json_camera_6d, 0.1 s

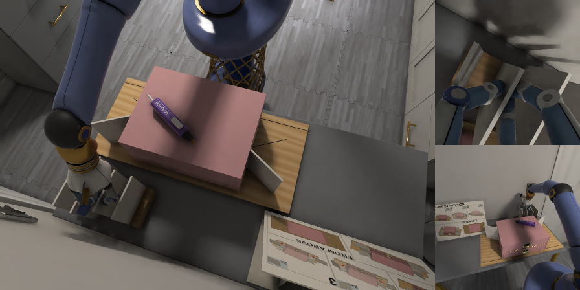R -287 134 676, -9 65 75, -94 -30 15, 0, tips 0 -12 146, 4 3 146, -6 3 145. Base. Camera 807, -4 -36 -93
{"arm": {"position": [-0.287, 0.134, 0.676], "rotation": [-0.322, 0.695, -0.643, -0.943, -0.299, 0.149], "gripper": 0.000, "thumb": [0.000, -0.012, 0.146], "index": [0.004, 0.003, 0.146], "middle": [-0.006, 0.003, 0.145]}, "base": [0.000, 0.000, 0.000]}

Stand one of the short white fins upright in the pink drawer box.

{"arm": {"position": [-0.287, 0.132, 0.670], "rotation": [-0.322, 0.695, -0.643, -0.943, -0.299, 0.148], "gripper": 0.022, "thumb": [0.000, 0.011, 0.132], "index": [-0.021, -0.012, 0.123], "middle": [0.020, -0.011, 0.124]}, "base": [0.000, 0.000, 0.000]}
